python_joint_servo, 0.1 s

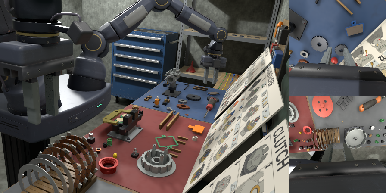R joints 5 6 -19 95 -17 72 -19, 380 -417 224, 0 0 -100, 0 -100 0, 30. L joints 23 43 -12 61 -7 68 93, 524 496 85, 0 -5 -100, 85 53 -3, 34. Torso joints 531. Base. Camera 687 -714 411, -36 87 -34, 91 40 8
right.servo_j([0.082, 0.112, -0.334, 1.655, -0.300, 1.248, -0.335])
right.gripper.move(0.030)
left.servo_j([0.403, 0.743, -0.211, 1.073, -0.124, 1.181, 1.619])
left.gripper.move(0.034)
torso.move(0.531)
base.move(0.000, 0.000, 0.000)

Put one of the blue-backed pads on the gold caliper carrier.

right.servo_j([0.083, 0.114, -0.334, 1.655, -0.300, 1.247, -0.335])
left.servo_j([0.456, 0.753, -0.272, 1.016, -0.086, 1.185, 1.750])
